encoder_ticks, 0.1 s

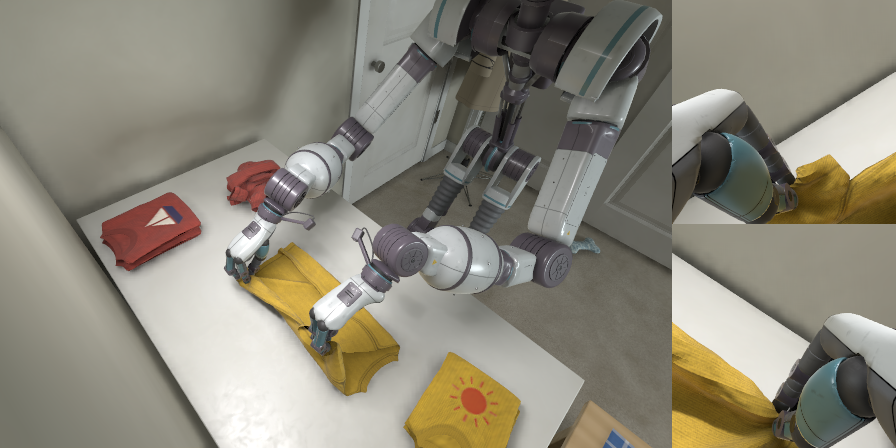R joints 50 16 -26 86 8 -64 26, 870 -145 50, 19 0 -98, 98 0 19, 0, tips 17 46 153, 27 62 155, 6 61 153. L joints 51 18 -25 95 7 -69 28, 859 140 123, 26 -1 -96, -96 -1 -26, 0, tips 20 -48 154, 25 -66 155, 5 -60 155. Torso joints 509. Base. Camera 1097 387 841, -49 -48 -73, -74 67 5
2622,2235,1752,3028,2135,1319,2346,0,17,46,153,27,62,155,6,61,153,2625,2249,1762,3125,2128,1269,2365,0,20,-48,154,25,-66,155,5,-60,155,509,0,0,2048

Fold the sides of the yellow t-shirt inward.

2597,2243,1756,3059,2113,1346,2359,0,24,73,143,29,44,147,7,54,150,2625,2249,1762,3124,2127,1269,2365,0,25,-76,142,29,-45,147,7,-51,150,509,0,0,2048
